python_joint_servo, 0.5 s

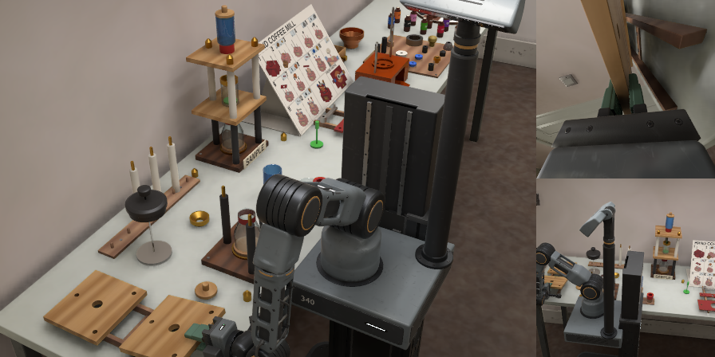R joints 3 50 122 -93 78 81, 409 -205 899, 2 -98 -20, 0 20 -98, 14. Torso joints 524. Base. Camera 1181 471 2006, -70 -43 -57, -51 86 -3
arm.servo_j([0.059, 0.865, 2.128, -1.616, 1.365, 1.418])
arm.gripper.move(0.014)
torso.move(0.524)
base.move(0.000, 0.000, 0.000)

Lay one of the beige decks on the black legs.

arm.servo_j([0.040, 0.643, 2.137, -1.611, 1.449, 1.211])
arm.gripper.move(0.000)
base.move(0.000, 0.000, 0.001)
